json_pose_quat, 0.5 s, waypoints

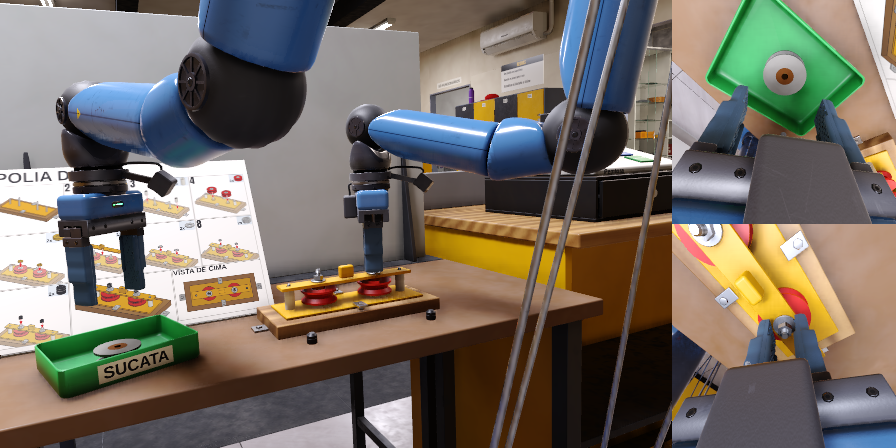R 451 -175 80, 0 1 -100, 68 -74 0, 22. L 579 205 103, 0 0 -100, 37 -93 0, 70. Base. Camera -65 460 245, 68 -72 -12, -73 -68 -5
{"right": {"position": [0.451, -0.175, 0.080], "rotation": [0.002, -0.932, -0.363, -0.003], "gripper": 0.022}, "left": {"position": [0.579, 0.205, 0.103], "rotation": [0.001, -0.983, -0.186, 0.002], "gripper": 0.070}, "base": [0.000, 0.000, 0.000]}

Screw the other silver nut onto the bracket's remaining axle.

{"right": {"position": [0.450, -0.174, 0.080], "rotation": [0.004, -0.586, -0.810, -0.001]}}
